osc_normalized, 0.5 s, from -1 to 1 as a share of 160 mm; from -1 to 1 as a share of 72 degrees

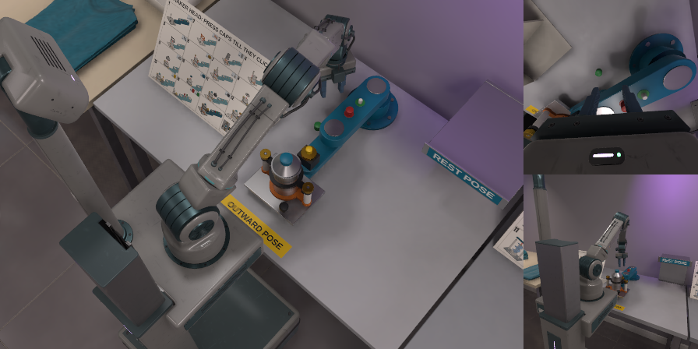R 623 33 155, -6 -10 -99, 87 -49 0, 42. Base. Camera -212 -521 1555, 32 33 -89, 68 -73 -3

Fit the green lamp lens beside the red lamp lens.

[-0.211, 0.086, -0.341, -0.021, 0.008, 0.230, 0.24, 0.000, 0.000, 0.000]
